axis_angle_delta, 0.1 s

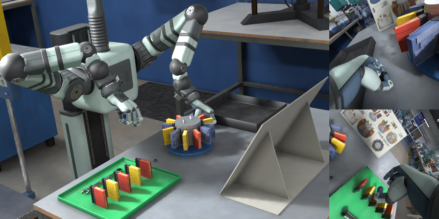R 429 -273 181, 2 1 -100, 100 -3 2, 13, tips 14 21 90, 14 58 91, 5 36 62, -8 34 55. L 424 134 4, 12 -33 -94, -91 -41 3, 4, tips 15 -28 88, 15 -51 89, 5 -36 60, -8 -33 54. Base. Camera 1416 -1276 784, -60 71 -37, 79 61 -9

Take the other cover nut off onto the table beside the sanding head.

right position: 0.0 0.0 0.0; rotation: 0.80 -0.60 0.00 0.1; gripper: 1.4; thumb: 0.0 0.0 0.0; index: 0.0 0.0 0.1; middle: 0.0 0.0 0.0; ring: 0.0 0.0 0.0
left position: 0.0 0.2 3.2; rotation: 0.87 0.49 -0.06 8.8; gripper: 1.6; thumb: -0.1 0.8 0.3; index: -0.2 -0.7 0.3; middle: 0.0 0.0 0.2; ring: 0.0 0.0 0.2
